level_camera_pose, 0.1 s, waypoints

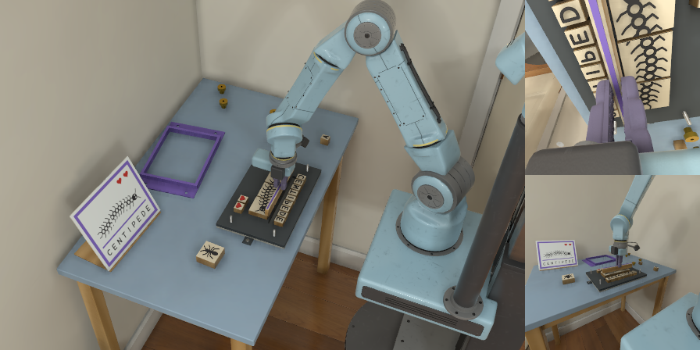R 50 1250 1180, -1 100 0, -92 -1 39, 8. Base. Camera 1331, 0 72 70, 100 0 0
R512813545499600500408499539008 B500500500

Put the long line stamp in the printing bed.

R514815546500600500408500538000
